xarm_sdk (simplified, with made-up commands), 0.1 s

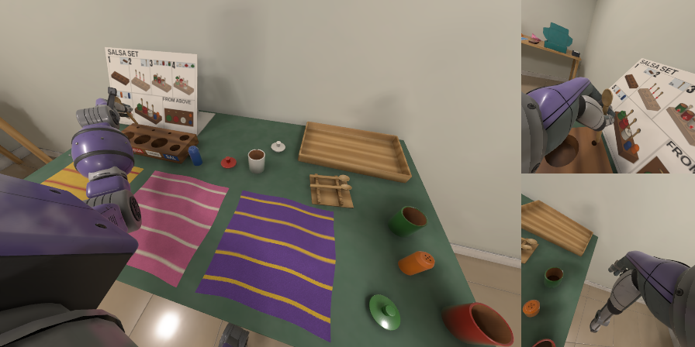R 476 -329 232, 0 0 -100, 100 0 0, 96, tips 15 -12 123, 21 106 124, 4 106 125, -13 107 122. L 483 776 123, 81 26 -52, 19 -97 -18, 0, tips 15 -43 123, 21 -52 125, 4 -50 124, -12 -50 121. Base. Head 28 48. Camera 168 37 450, 59 31 -74, 47 -88 0
right.set_servo_cartesian([476.3, -329.5, 232.3, -179.9, 0.0, 90.0])
right.set_gripper_position(850)
right.move_thumb(15.0, -12.0, 123.1)
right.move_index(21.1, 105.6, 124.2)
right.move_middle(4.0, 106.3, 125.3)
right.move_ring(-12.5, 106.7, 121.6)
left.set_servo_cartesian([482.6, 776.4, 122.8, -161.1, -56.3, -4.8])
left.set_gripper_position(0)
left.move_thumb(14.9, -43.1, 122.8)
left.move_index(21.0, -51.8, 125.1)
left.move_middle(3.7, -50.0, 124.2)
left.move_ring(-12.4, -50.2, 121.5)
base.move(0.0, 0.0, 0.0)
head.move(28.1, 48.1)

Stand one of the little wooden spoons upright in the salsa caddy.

left.set_servo_cartesian([484.9, 776.9, 120.8, -160.2, -53.0, -5.5])
left.move_thumb(16.3, -52.3, 119.4)
left.move_index(20.3, -45.8, 122.3)
left.move_middle(3.9, -48.4, 123.4)
left.move_ring(-12.3, -49.5, 120.9)
